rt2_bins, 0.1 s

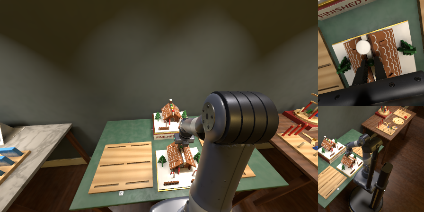R 416 -43 169, 14 0 -99, -2 -100 0, 17. Base. Camera 28 144 782, 81 -9 -59, -11 -99 0

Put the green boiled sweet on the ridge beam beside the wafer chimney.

0 128 128 128 128 128 128 184 128 128 128
